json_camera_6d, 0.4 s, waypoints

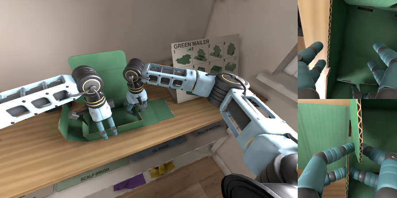R -53 54 592, -1 69 72, -93 26 -26, 0, tips 18 6 124, 19 19 125, -19 6 107, -19 -6 107. L -169 106 498, 0 71 70, -47 -62 63, 84, tips 20 52 132, 19 -49 131, -19 -49 131, -19 47 132. Base. Camera 491, 0 -71 -71
{"right": {"position": [-0.053, 0.054, 0.592], "rotation": [0.365, 0.674, -0.643, -0.931, 0.256, -0.261], "gripper": 0.000, "thumb": [0.018, 0.006, 0.124], "index": [0.019, 0.019, 0.125], "middle": [-0.019, 0.006, 0.107], "ring": [-0.019, -0.006, 0.107]}, "left": {"position": [-0.169, 0.106, 0.498], "rotation": [-0.885, 0.331, -0.328, -0.466, -0.622, 0.629], "gripper": 0.084, "thumb": [0.020, 0.052, 0.132], "index": [0.019, -0.049, 0.131], "middle": [-0.019, -0.049, 0.131], "ring": [-0.019, 0.047, 0.132]}, "base": [0.000, 0.000, 0.000]}

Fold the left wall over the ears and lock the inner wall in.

{"right": {"position": [-0.052, 0.056, 0.594], "rotation": [0.364, 0.669, -0.648, -0.931, 0.256, -0.259], "gripper": 0.000, "thumb": [0.018, 0.023, 0.109], "index": [0.019, 0.000, 0.118], "middle": [-0.019, -0.012, 0.089], "ring": [-0.019, 0.012, 0.090]}, "left": {"position": [-0.220, 0.047, 0.441], "rotation": [-0.589, 0.599, -0.543, -0.806, -0.387, 0.448], "gripper": 0.082, "thumb": [0.019, 0.049, 0.131], "index": [0.019, -0.049, 0.131], "middle": [-0.019, -0.048, 0.132], "ring": [-0.019, 0.049, 0.131]}, "base": [0.000, 0.000, 0.000]}
